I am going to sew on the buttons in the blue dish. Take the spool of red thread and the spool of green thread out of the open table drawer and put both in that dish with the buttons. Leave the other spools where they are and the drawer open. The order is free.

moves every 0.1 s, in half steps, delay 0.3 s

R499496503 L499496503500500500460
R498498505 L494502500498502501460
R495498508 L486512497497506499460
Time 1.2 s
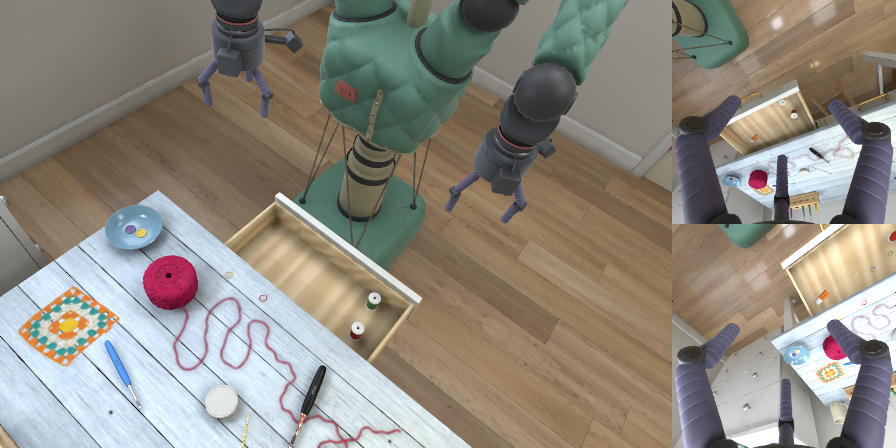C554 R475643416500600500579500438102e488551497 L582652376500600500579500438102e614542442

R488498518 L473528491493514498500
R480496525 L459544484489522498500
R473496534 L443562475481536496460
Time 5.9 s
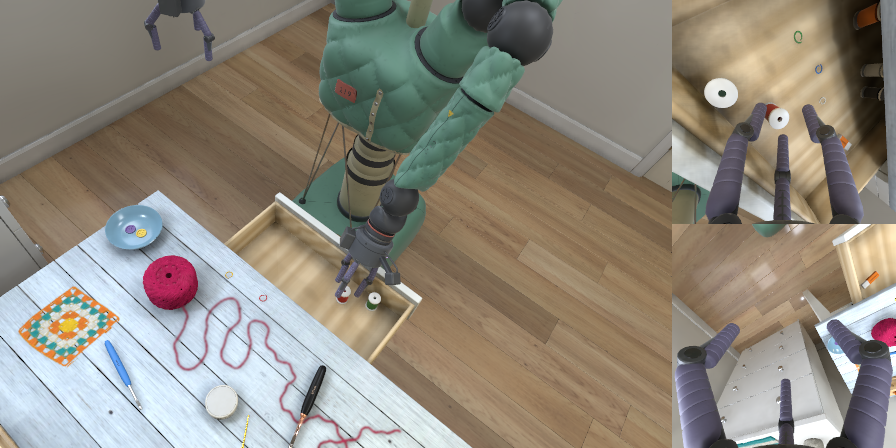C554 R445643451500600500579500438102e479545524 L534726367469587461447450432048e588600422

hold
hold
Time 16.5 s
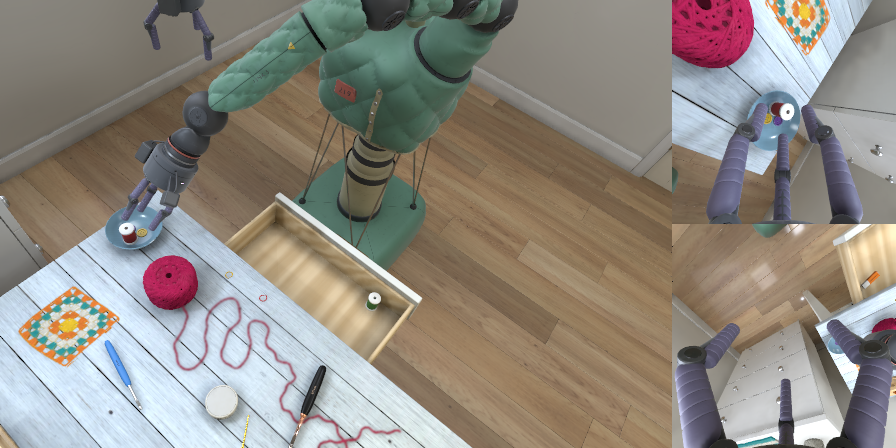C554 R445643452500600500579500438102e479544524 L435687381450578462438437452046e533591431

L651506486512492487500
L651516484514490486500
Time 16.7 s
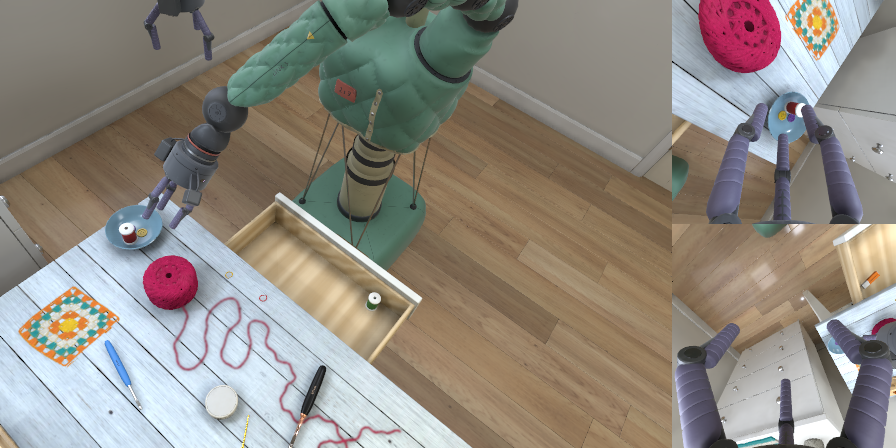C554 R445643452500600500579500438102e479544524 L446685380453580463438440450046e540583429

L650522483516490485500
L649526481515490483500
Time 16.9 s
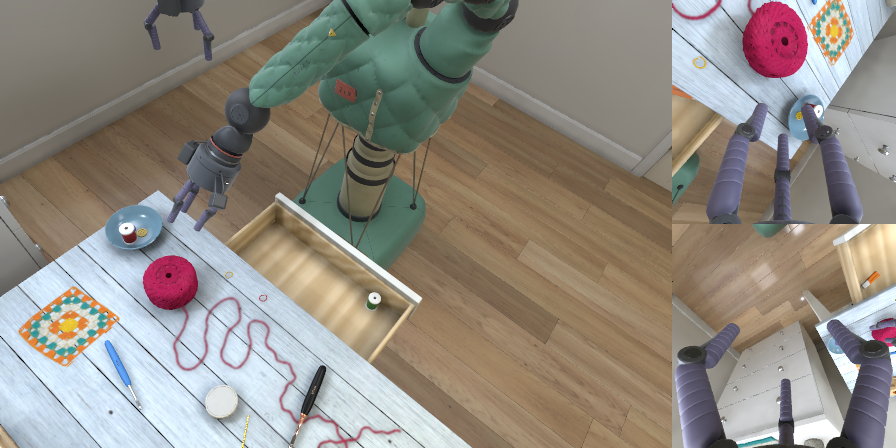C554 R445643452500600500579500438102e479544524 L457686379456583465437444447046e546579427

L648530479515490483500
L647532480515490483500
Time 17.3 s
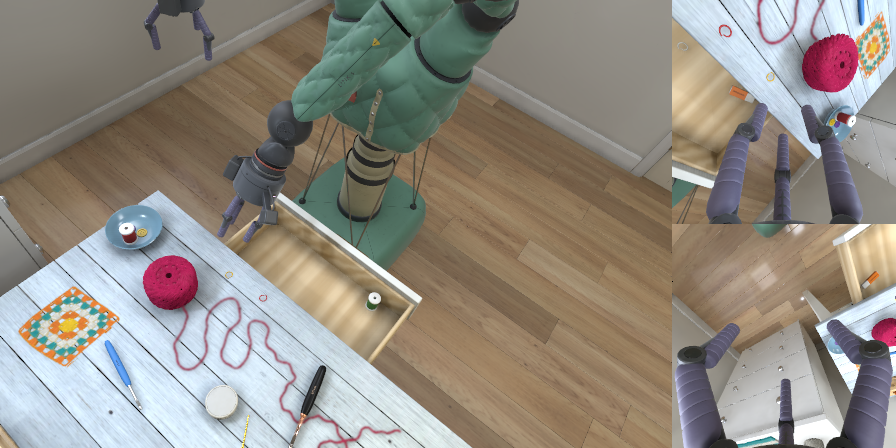C554 R445643451500600500579500438102e479544524 L481689376465588469436453439046e558574422

L642540479515490483500
L640540478514490486500
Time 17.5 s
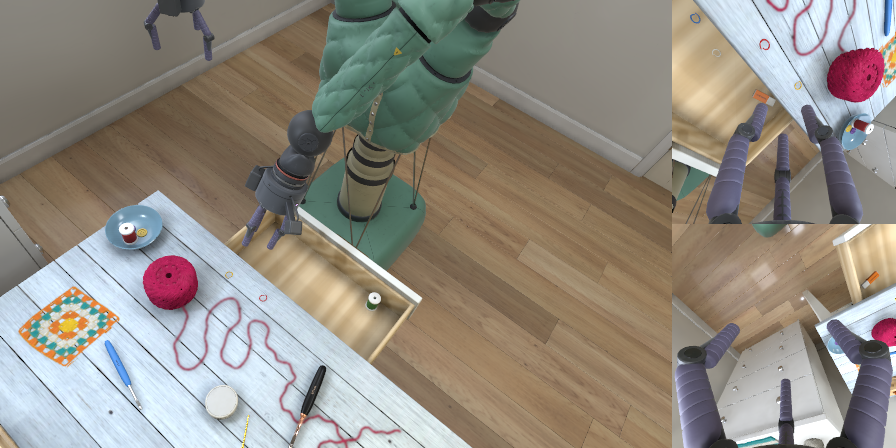C554 R445643451500600500579500438102e479544524 L492692374469591472436459436046e564573419

L640542478514490486500
L640544478512490487500
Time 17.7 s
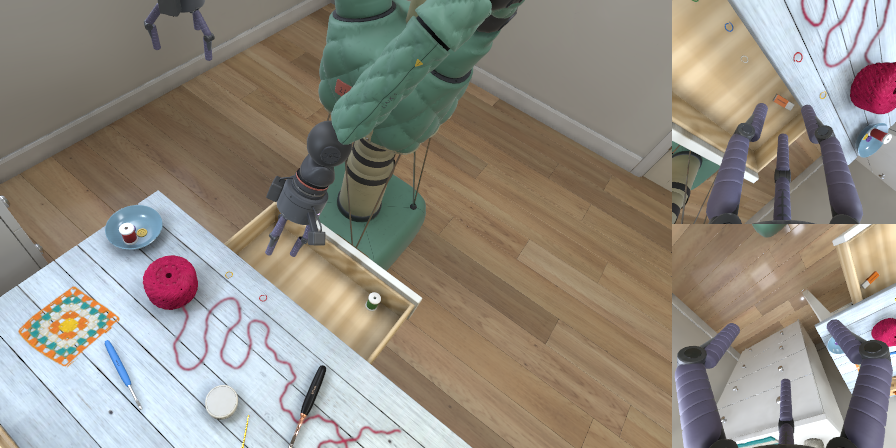C554 R445643451500600500579500438102e479544524 L503696372474593475436464432046e569573416

L639546476512490487500
L638548479510492487500
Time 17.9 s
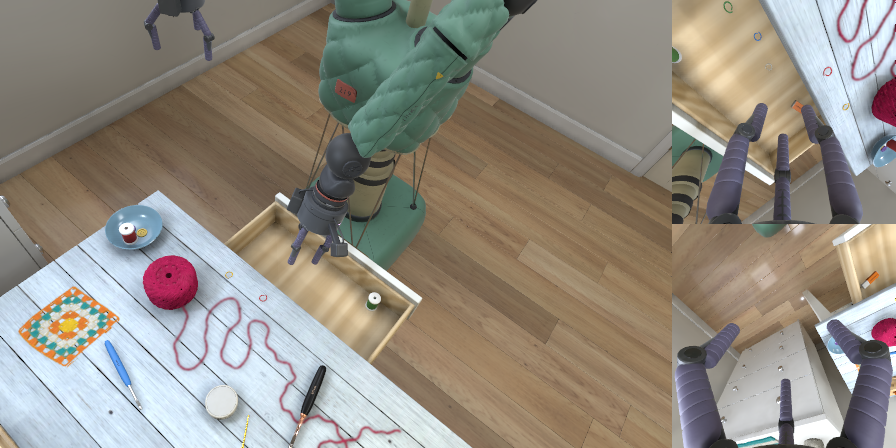C554 R445643451500600500579500438102e479544524 L514699370478595478436469429046e574573414

L633550478511494489500
L617550480507494491500
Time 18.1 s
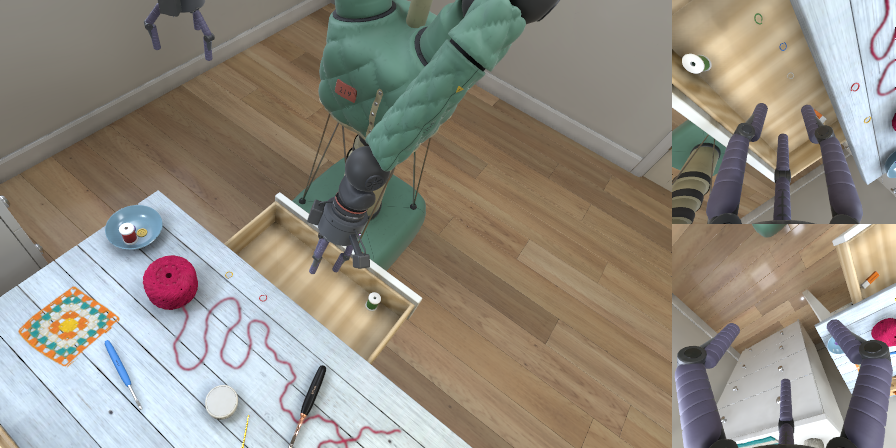C554 R445643451500600500579500438102e479544524 L525703368482596481437474427046e579574412

L599546483506496493500
L570540488
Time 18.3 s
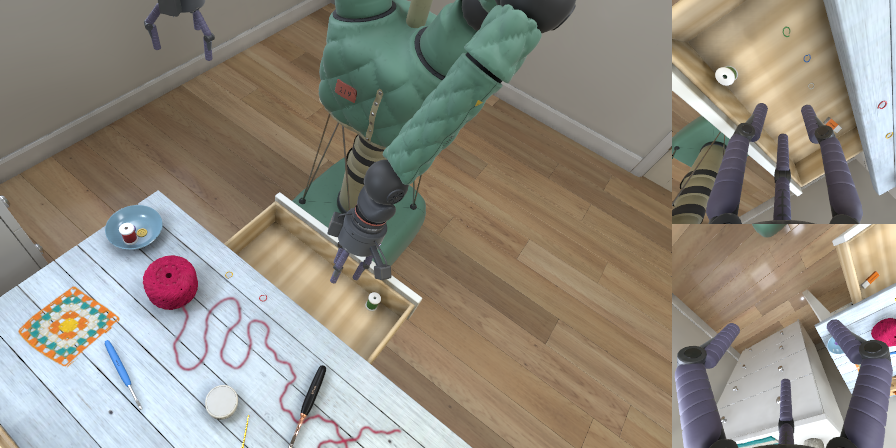C554 R445643451500600500579500438102e479544524 L536707366485598484438478425046e584576409

L548532492503498497500
L526518496
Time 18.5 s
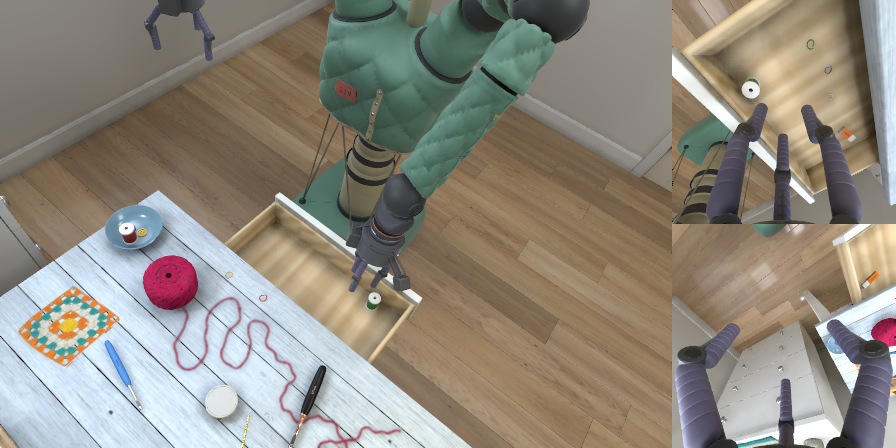C554 R445643451500600500579500438102e479544524 L544711364487598485439481424046e588579407

L512508498
hold
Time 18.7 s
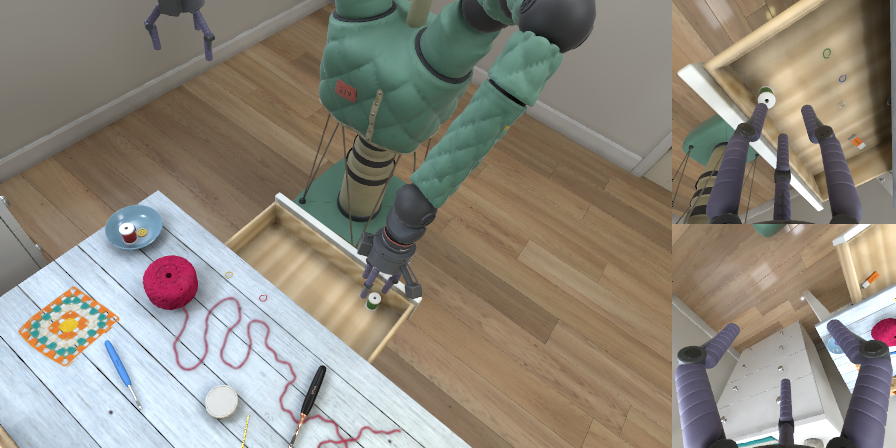C554 R445643451500600500579500438102e479545524 L549715364488598486439482423046e591581406

hold
hold
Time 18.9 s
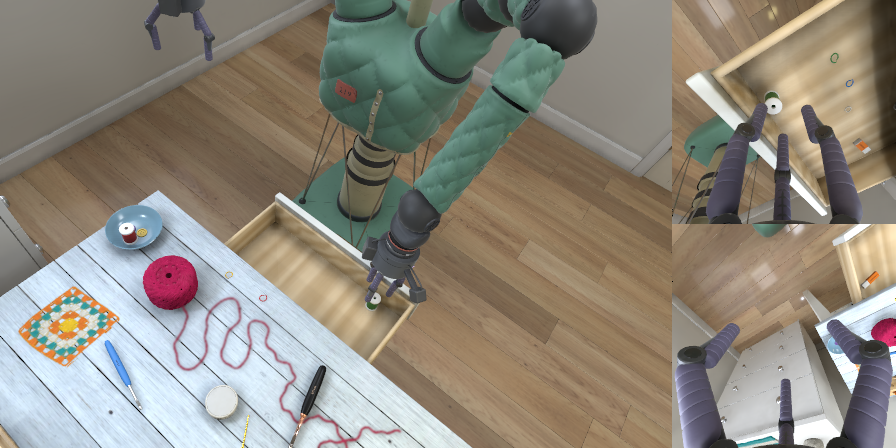C554 R445643451500600500579500438102e479545524 L550716363489598487439483423046e591582405

hold
hold
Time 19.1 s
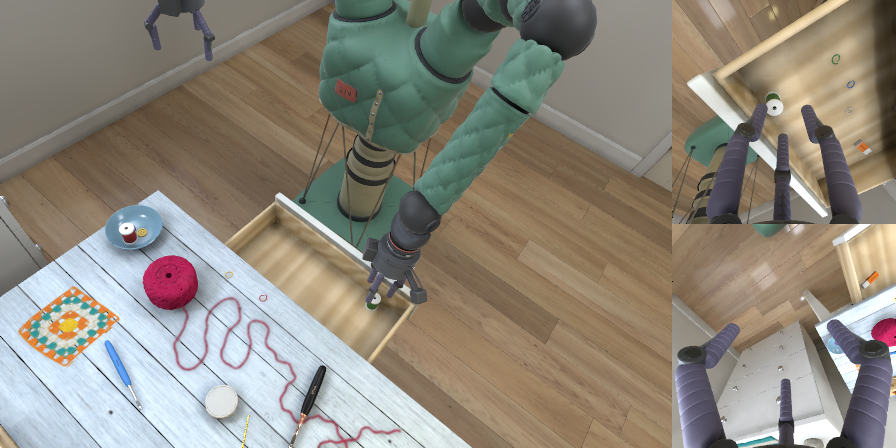C554 R445643451500600500579500438102e479545524 L550716363489598487439483423046e591582405

L499496503
L497496503
L495496504
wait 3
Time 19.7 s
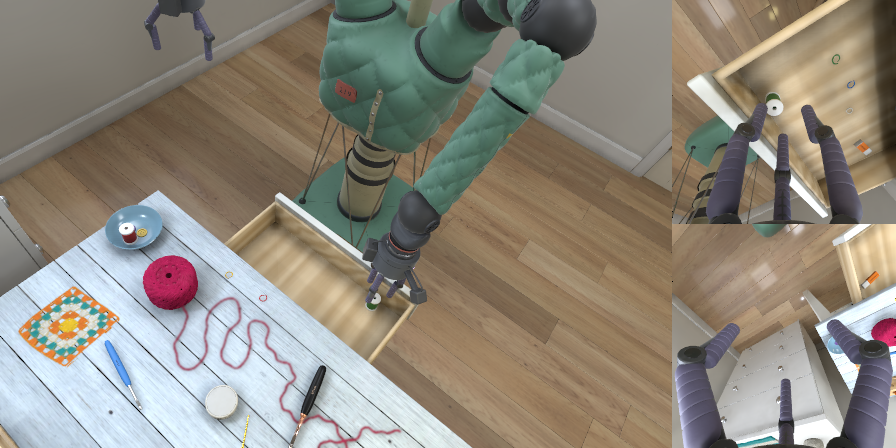C554 R445643451500600500579500438102e479545524 L550716363489598487439483423046e591582405

L503510503
L506524504
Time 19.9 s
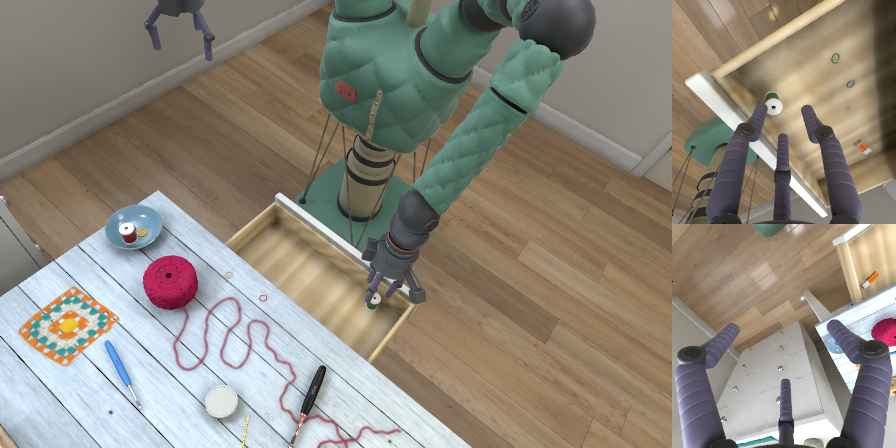C554 R445643451500600500579500438102e479545524 L550716363489598487439483423046e591582405

L505540502
L502546499497500499500
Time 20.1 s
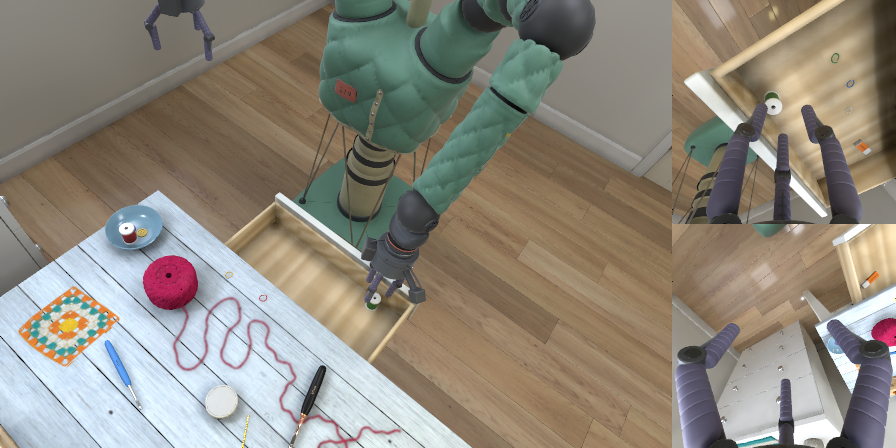C554 R445643451500600500579500438102e479544524 L550716363489598487439483423046e591582405

L499544498
L497540499
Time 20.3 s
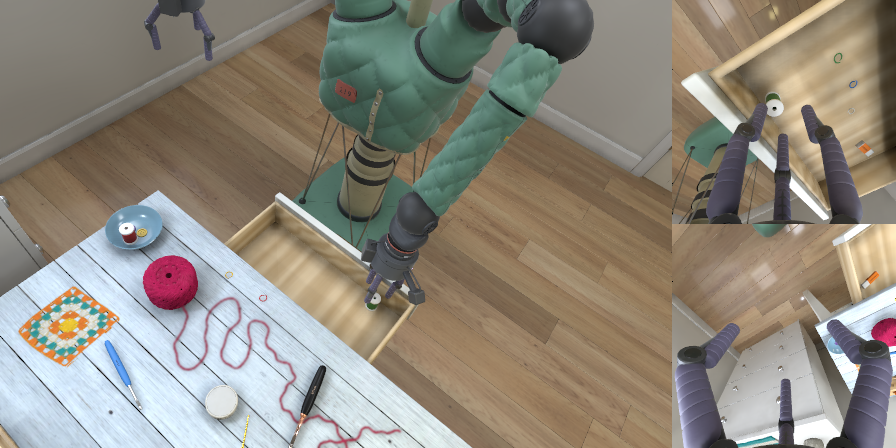C554 R445643451500600500579500438102e479545524 L550719364489599487439483423046e590585404

L497528497
L497520499
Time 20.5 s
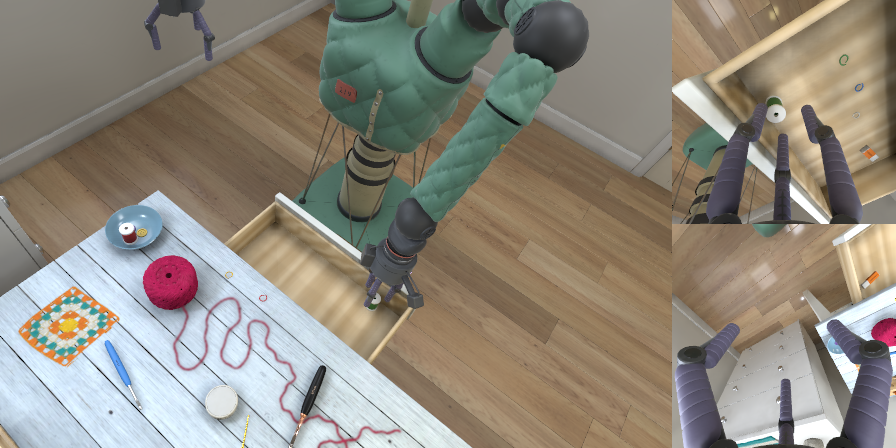C554 R445643451500600500579500438102e479545524 L550723363489599486439483423046e590588403

L498512501
hold
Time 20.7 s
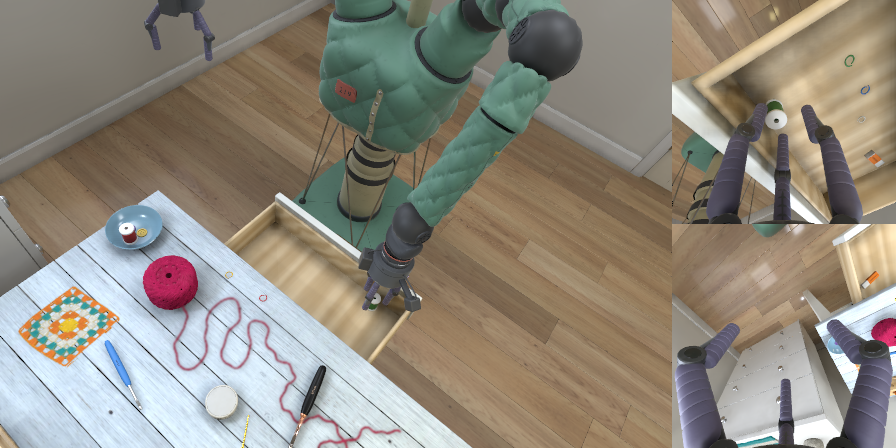C554 R445643451500600500579500438102e479544524 L550726363489598486439482423046e589591403

hold
hold
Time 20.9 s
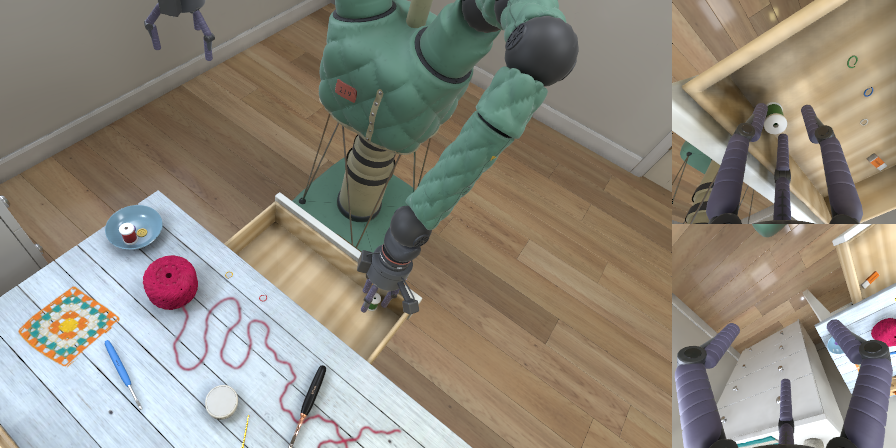C554 R445643451500600500579500438102e479544524 L550728363489598486439482423046e589592402

hold
L501498502500500500472
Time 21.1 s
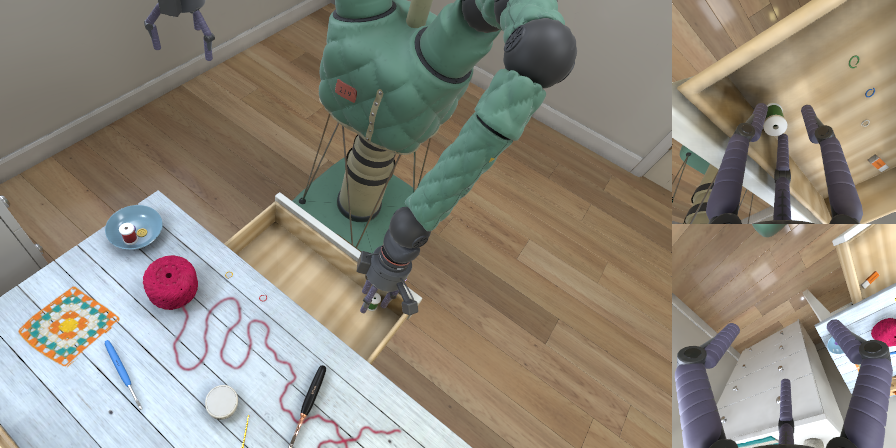C554 R445643451500600500579500438102e479544524 L550728363489598486439482423046e589593402

L500500500
hold
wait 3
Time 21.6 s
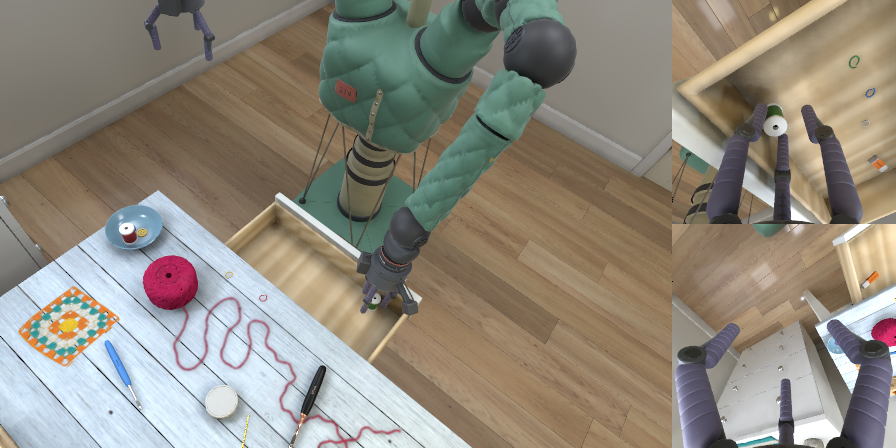C554 R445643451500600500579500438102e479544524 L550728362489598486439482423046e589593402

L500492504
L498484505
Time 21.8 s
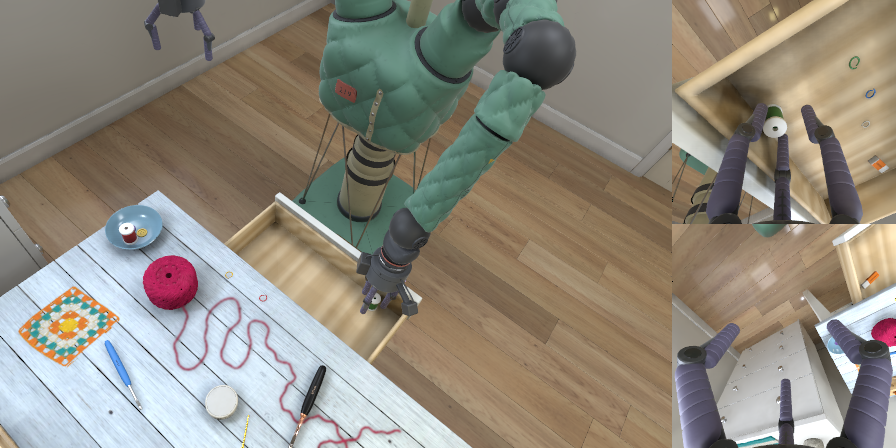C554 R445643451500600500579500438102e479545524 L550729362489598486439482423036e589593402

L490472506
L479458508
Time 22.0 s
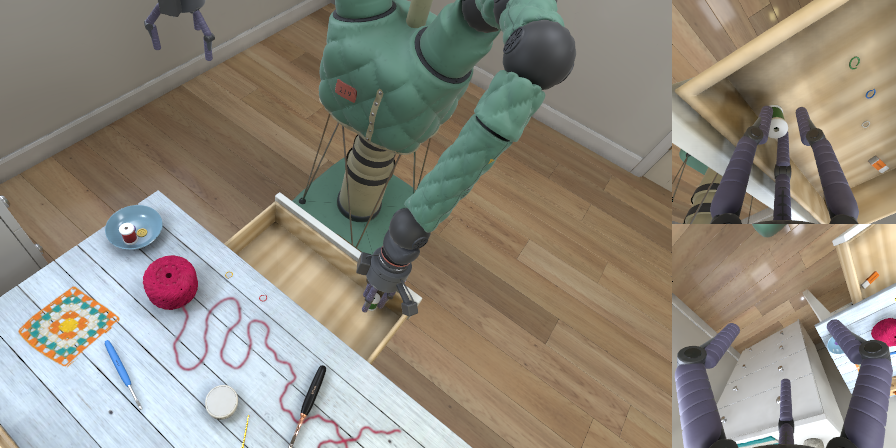C554 R445643451500600500579500438102e479545524 L550729362489598486439482423031e589593402

L460442513498500501500
L443428518499502503500
